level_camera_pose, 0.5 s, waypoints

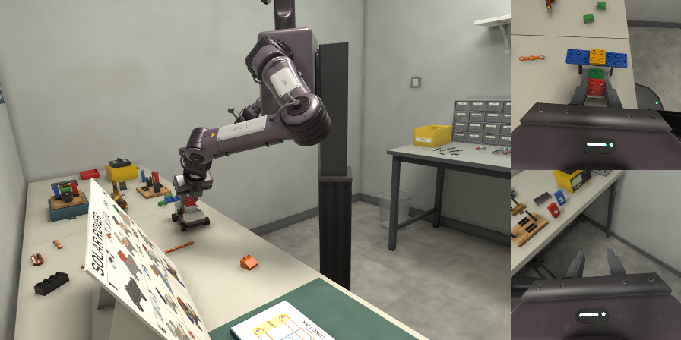R -185 264 1649, -74 64 19, 25 0 97, 42. L -237 340 998, -32 74 59, 87 0 49, 31. Base. Camera 1233, -1 25 97, 100 6 0
R454566662426564519525500597042 L441585499468574559587500549031 B500500500

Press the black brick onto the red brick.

L441582500468574559587500548054
